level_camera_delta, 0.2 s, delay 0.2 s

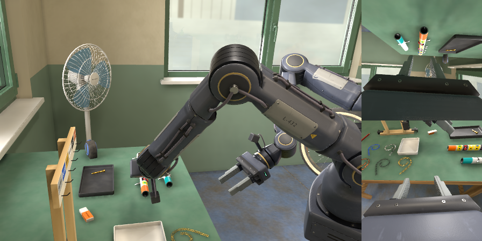R 164 491 820, -81 52 -27, -31 0 95, 60. L -91 478 861, -17 58 80, -98 -2 -19, 42. Camera 582, 1 33 94, 100 -4 0

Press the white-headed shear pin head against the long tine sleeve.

done
